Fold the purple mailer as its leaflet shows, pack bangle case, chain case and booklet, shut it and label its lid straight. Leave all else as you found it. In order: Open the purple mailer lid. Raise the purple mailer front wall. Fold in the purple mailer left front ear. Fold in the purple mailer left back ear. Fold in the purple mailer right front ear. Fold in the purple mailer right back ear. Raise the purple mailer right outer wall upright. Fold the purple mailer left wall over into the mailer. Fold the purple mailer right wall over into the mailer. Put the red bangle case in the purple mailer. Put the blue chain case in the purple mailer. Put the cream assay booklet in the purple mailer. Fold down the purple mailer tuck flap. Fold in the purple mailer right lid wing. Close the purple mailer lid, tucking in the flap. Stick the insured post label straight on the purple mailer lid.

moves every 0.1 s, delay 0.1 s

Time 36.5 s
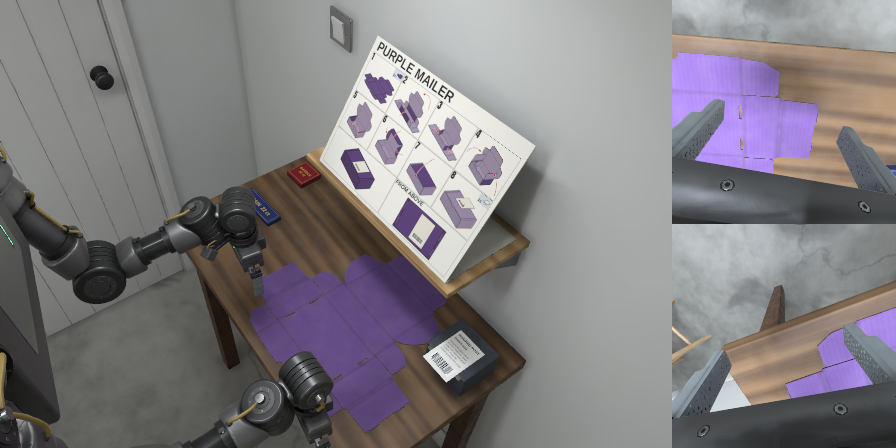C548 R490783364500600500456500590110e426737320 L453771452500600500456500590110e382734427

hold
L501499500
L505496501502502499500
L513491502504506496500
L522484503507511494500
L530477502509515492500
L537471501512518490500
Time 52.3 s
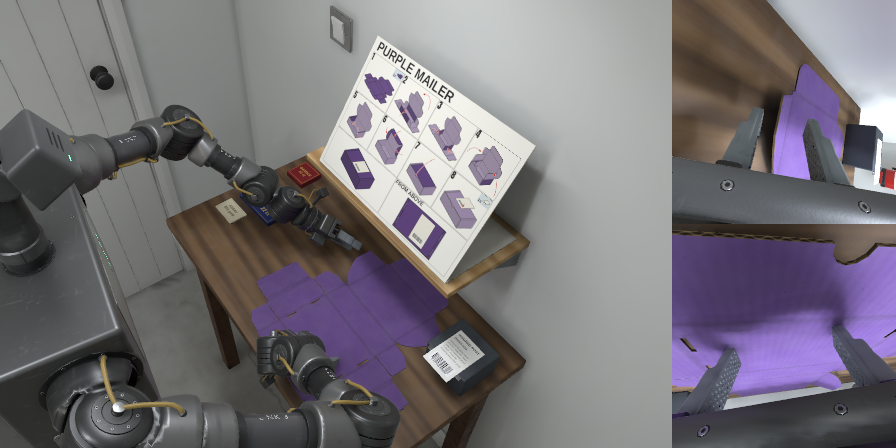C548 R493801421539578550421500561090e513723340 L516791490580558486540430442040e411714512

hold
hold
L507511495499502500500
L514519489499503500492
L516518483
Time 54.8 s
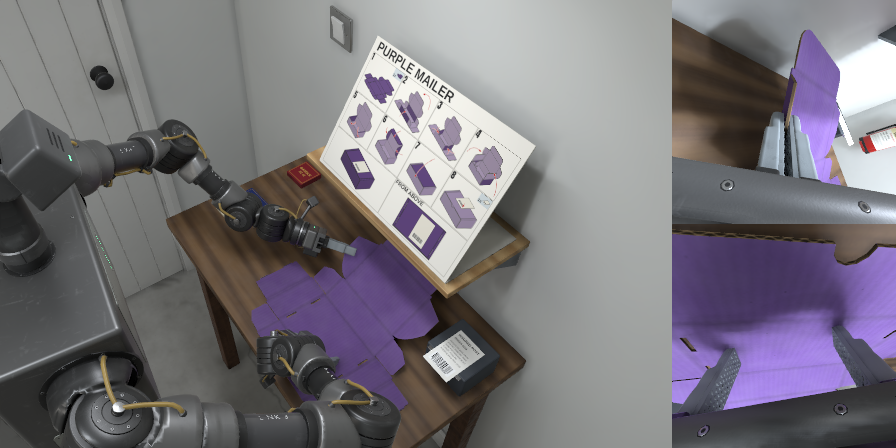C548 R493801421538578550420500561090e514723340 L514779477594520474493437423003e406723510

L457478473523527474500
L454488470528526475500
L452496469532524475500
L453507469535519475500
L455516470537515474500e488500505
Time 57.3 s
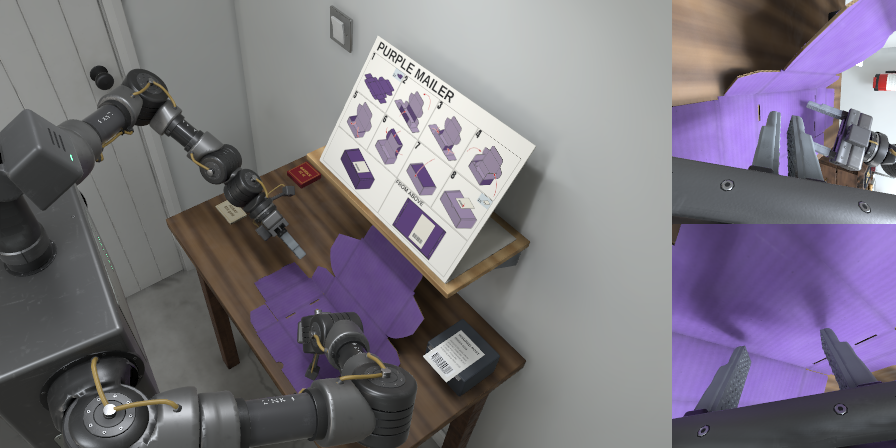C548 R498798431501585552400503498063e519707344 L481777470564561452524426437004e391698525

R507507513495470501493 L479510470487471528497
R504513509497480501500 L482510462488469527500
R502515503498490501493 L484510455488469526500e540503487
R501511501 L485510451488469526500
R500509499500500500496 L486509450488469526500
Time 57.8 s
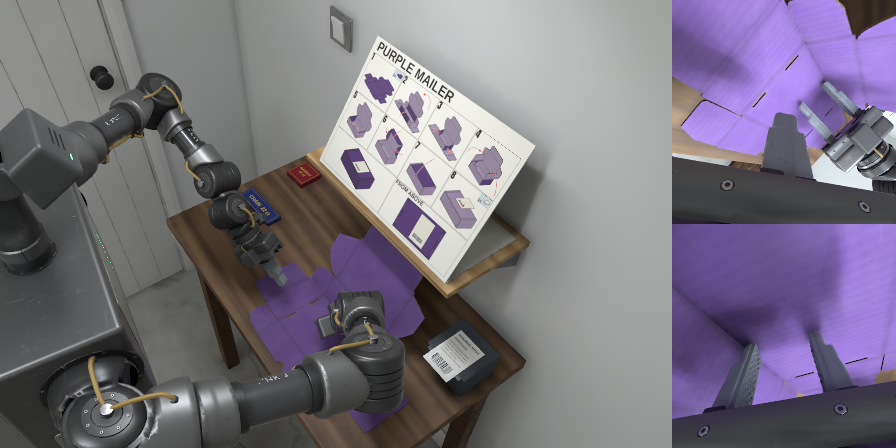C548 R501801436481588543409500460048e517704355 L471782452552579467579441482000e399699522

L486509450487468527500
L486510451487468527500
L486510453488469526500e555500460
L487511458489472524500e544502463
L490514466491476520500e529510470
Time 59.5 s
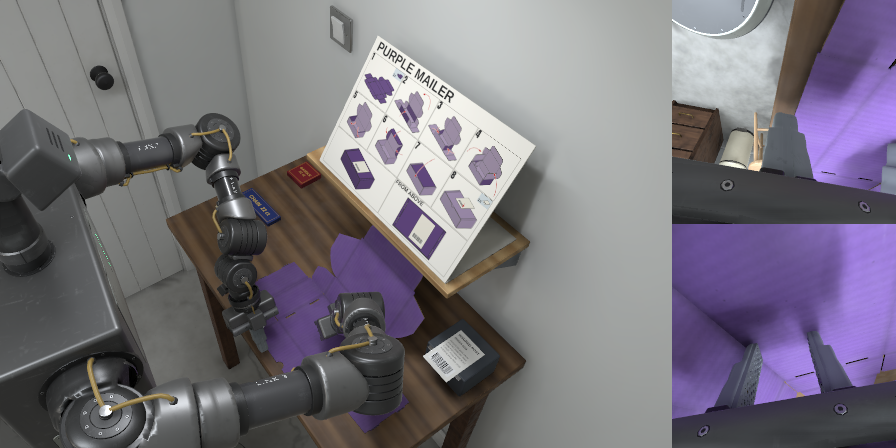C548 R501801436481588544409500460045e516704355 L461796418521593469583500555000e435708497

L501511500500499500500
L501520499500498500500
L501519499
L504511501
L507505504
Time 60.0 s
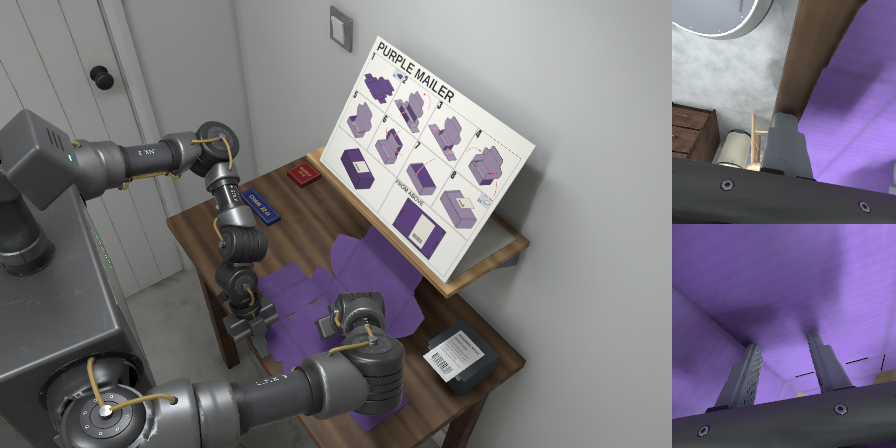C548 R501801436481588544409500460045e516704355 L461802418521593469582500557000e434713496

L508502506
L509501506
L506499504
L506495504
L506490504
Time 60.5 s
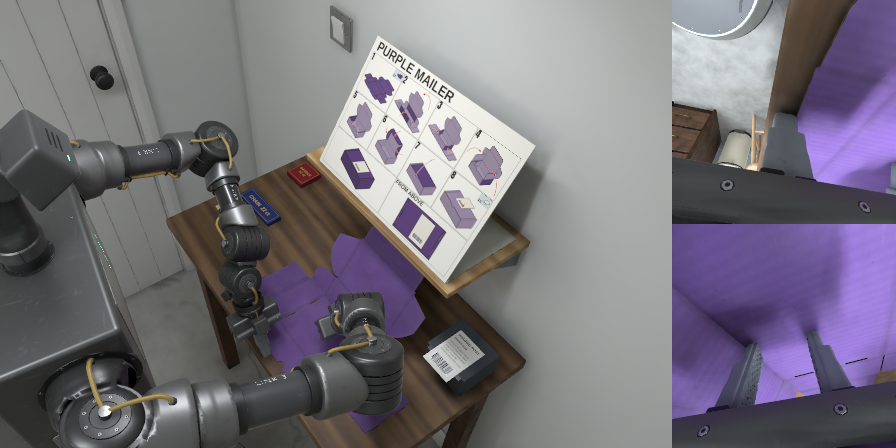C548 R501801436481588544408500460044e516704355 L462802418520593469583501556000e433713496

L507486504
L507485504
L509484505e506484501
L511484506
L513485507502498496500
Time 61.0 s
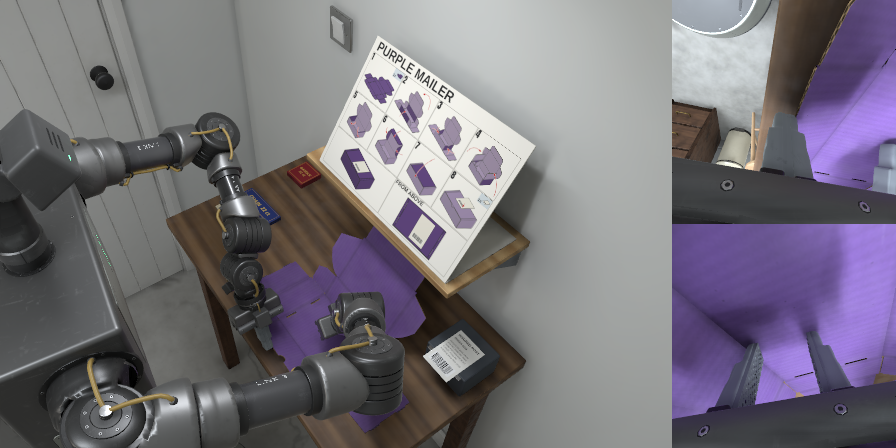C548 R501801437481588544408500460044e516704355 L464795420520593469583501556000e435708497

L515487509504496493500
L519489511506495490500
L523491514508495488500
L526495516508495488500
L527501517507495489500
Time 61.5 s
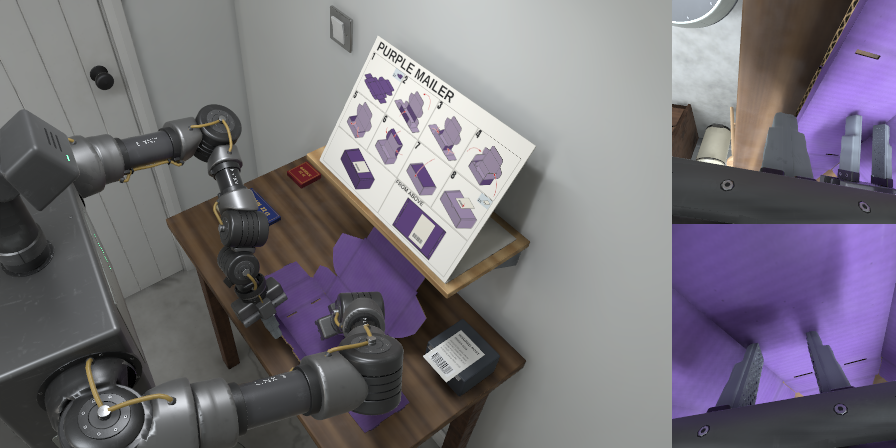C548 R501801437481588544408501460043e516704355 L470789424534592479578485561000e437703497

L526506517505496492500
L524508516504497495500e499503501
L522512516502498498500e498503501
L519516514500500500500e496505502
L512513510
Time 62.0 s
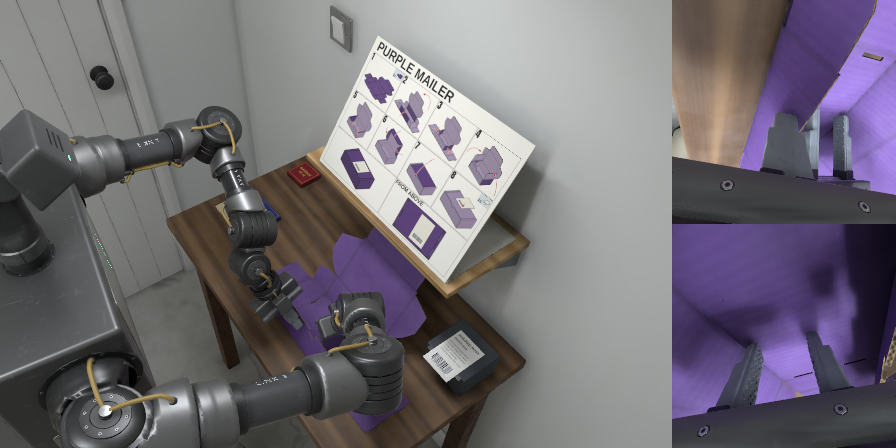C548 R501801437481588544408500460043e516704355 L482792431544589486573474563000e437704497

L504506504
L490495495501499499500
L477488487502498498500
L465492484501499500500
L458502490499501502500
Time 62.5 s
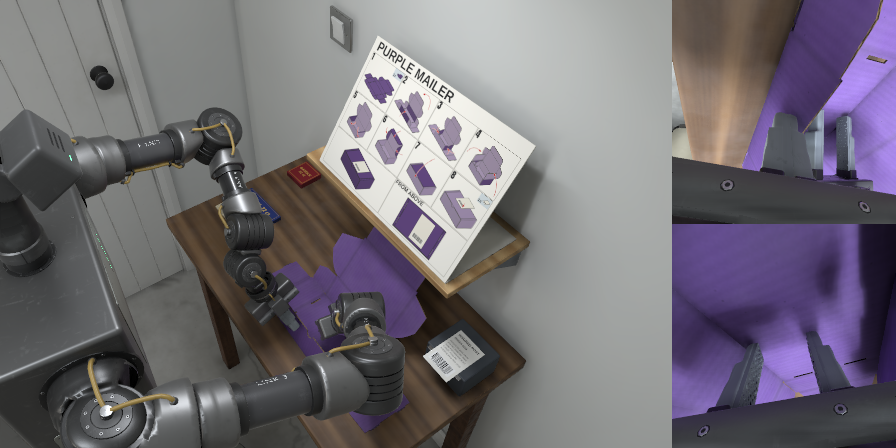C548 R501801437481588544408500460043e517704355 L477791429545588487572472563000e436705497

L452517516494503504500e455517534
L452525540491503503500e421518556
L468518537493502501500e434511542
L487507517e469504517
Le494501503
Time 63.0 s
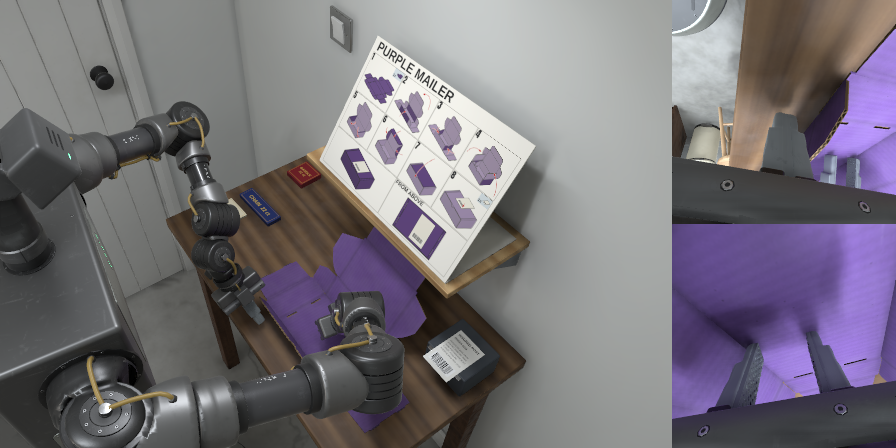C548 R501801437481588543408500460044e517704355 L457798439541588478575481563000e415711512

hold
hold
L500500502
hold
L500501501
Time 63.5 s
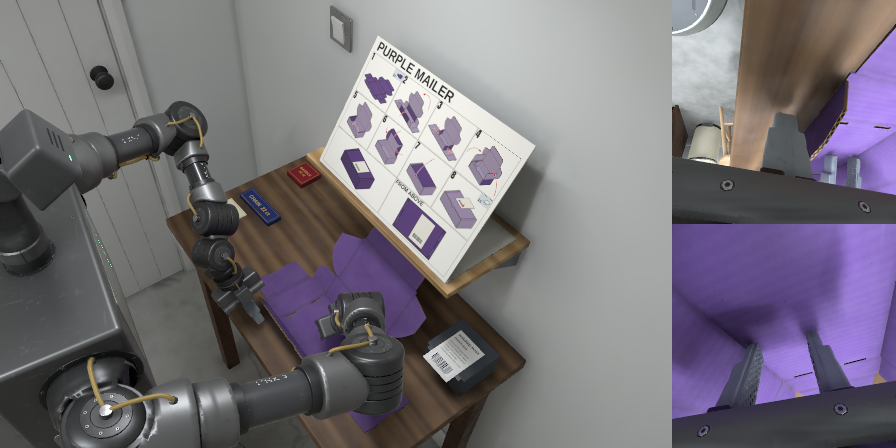C548 R501801437481588544408500460044e516704355 L457798438541588478575481563000e413711512

hold
L500501501
hold
hold
hold
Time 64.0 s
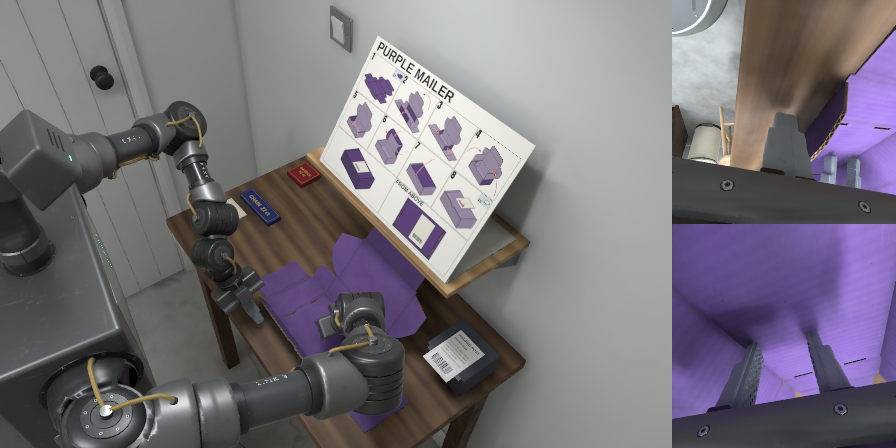C548 R501801437481588544408500460044e516704355 L457798438541588478575481563000e413711513

L504498527499501501500
L509496550499501502500
L520492543499501503500
L530489516498502503500
L540489496498502503500
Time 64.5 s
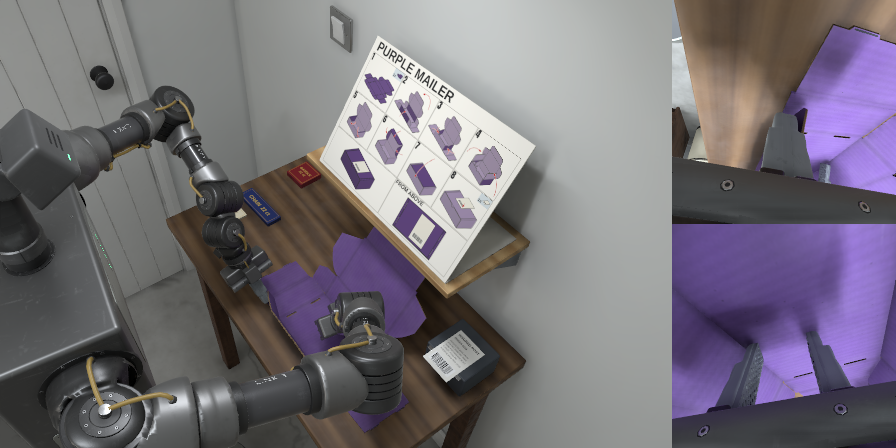C548 R501801437481588543408500460044e517704355 L462796452538589476577484562000e406705518

L541492487498502503500e536489484
L532497480498502503500
L521501475498501503500
L509506469498501503500
L501508467498501503500
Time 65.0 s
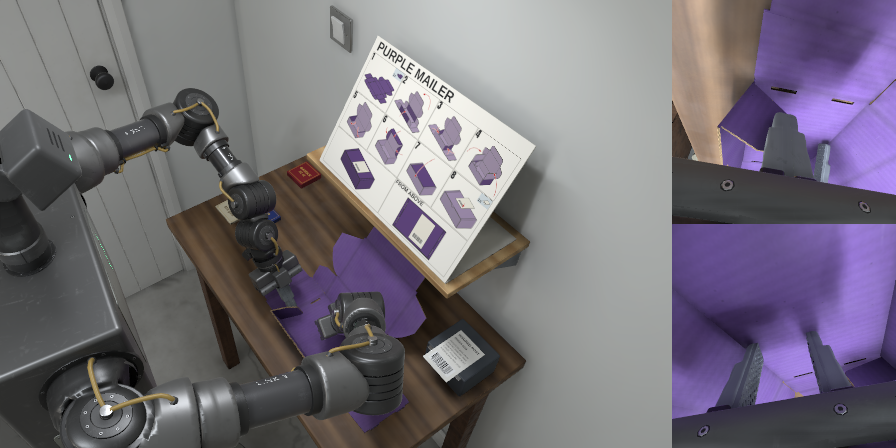C548 R501801437481588544408500460044e516704355 L477793443532590471580490560000e422701510

L497507472498501502500
L498503485
L501498511501500499500
L503494535502499498500e484487517
L495494544502498497500e474485524
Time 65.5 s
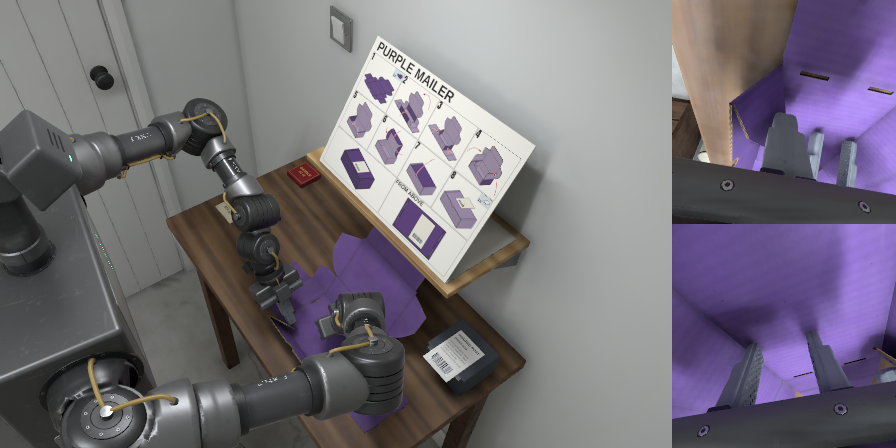C548 R501801437481588544408500460044e516704355 L477794438531590470580492559000e427705506

L487497542502498496500
L496503545500499496500
L513507552497499496500
L525510558495499496500
L527510558495499496500
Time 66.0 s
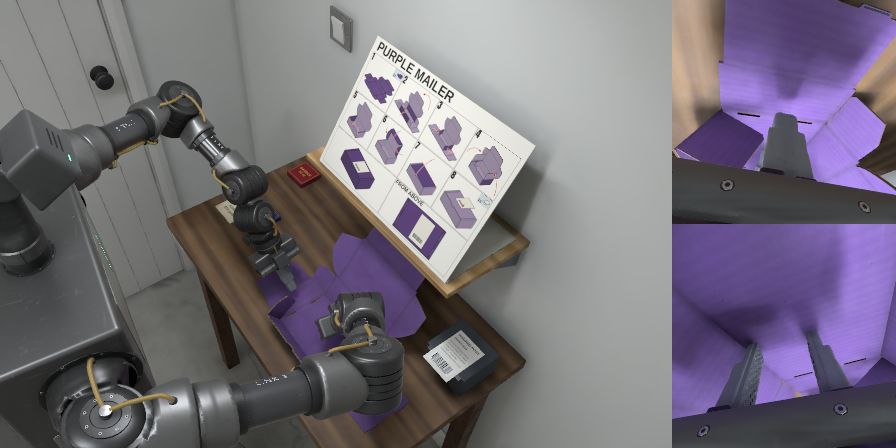C548 R501801437481588544408500460044e516704355 L477795462538588471578487561000e412701517

L533508555497499497500e500499500
L538506545498500498500e516501492
L542506519e528505484
L537507493e528507481
L513499482500499499500e509501494
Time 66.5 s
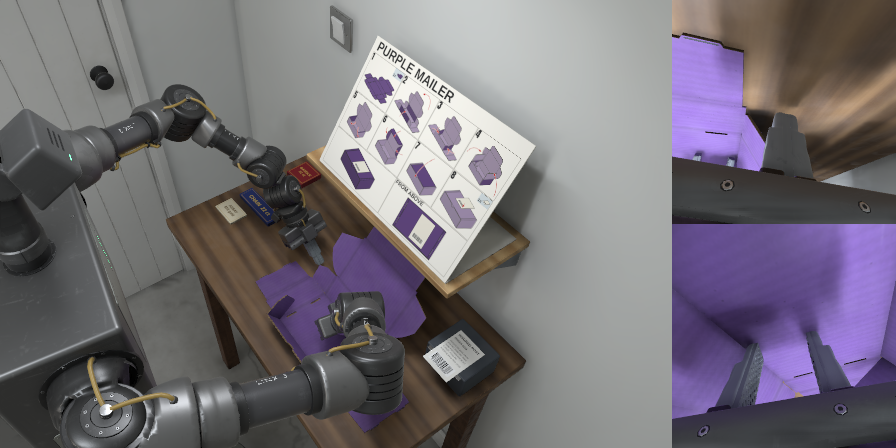C548 R501801437481588544408500460044e516704355 L495798482541585466578487562000e414702515

L487488485500498497500
L477481480500497496500
L482480469500498496500
L494484460502498497500
L505491459505497498500
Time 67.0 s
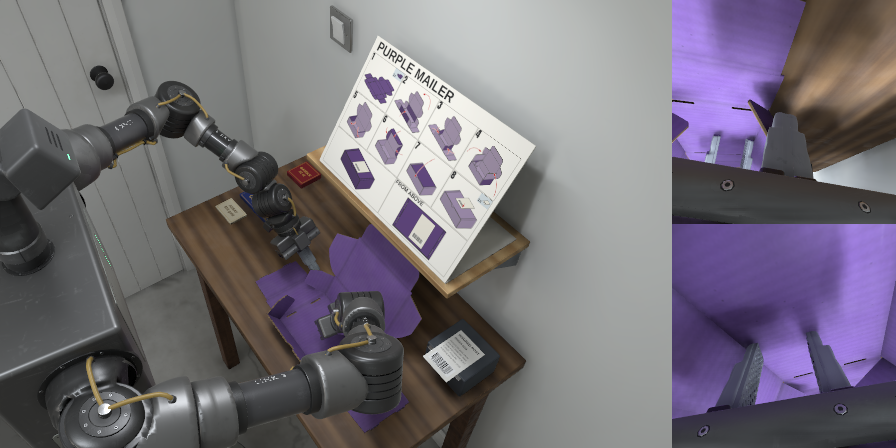C548 R501801437481588544408500460044e517704355 L490791470547583468575483564000e411701517

L514499462508496497500e527505483
L519507467510495496500e532509478
L525511476510495495500e532513474
L529513483509495496500e530513473
L526510490506497497500e523509478
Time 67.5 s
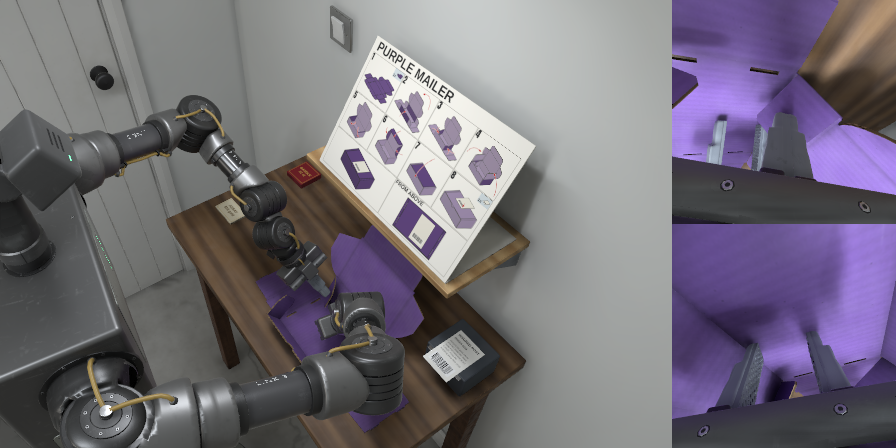C548 R501801437481588544408500460044e516704355 L499793453554583485568468566000e424705508

R499507498 L516506496
R499501498 L492497506497502501500
R499491495499500499460e504490499 L469489516492504504500
R500476482499500498460e512477484 L463487528489506505500
R502462468500499497460e519467467 L469487533489506506540
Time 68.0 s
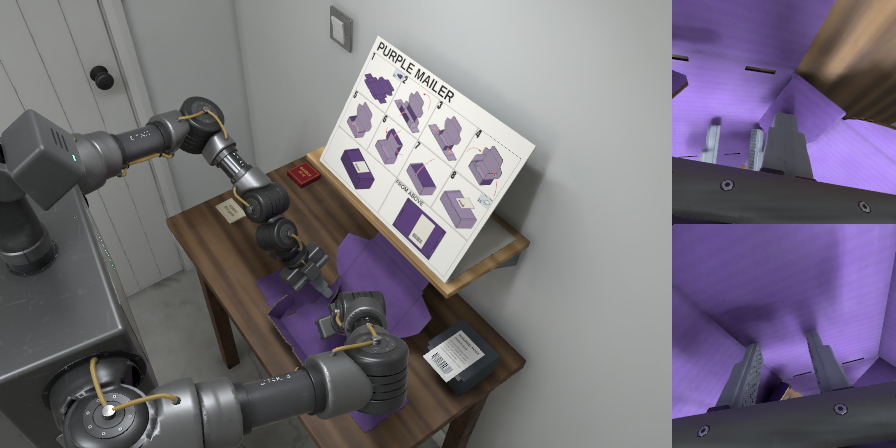C548 R501799435481588543409501460044e517703355 L497792455552583482569471566000e424705508

R504462451501498496462e521466451 L477485524496505511540
R505466442502497495500e518469444 L484480510505503515540
R503472436502497494500e513473440 L488480496510503518540
R499478435501497493500 L489485491512502519540
R489490436501496493500 L490490488513502519540
